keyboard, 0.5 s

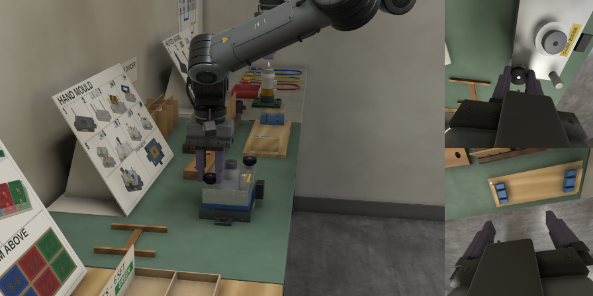R 139 253 1669, 0 100 0, 14 0 99, 94. L -23 442 1159, 0 100 0, 98 0 -18, 29. Base. Camera 536, 0 31 95, 100 -1 0

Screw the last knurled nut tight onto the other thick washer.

L> s1 e64 x28
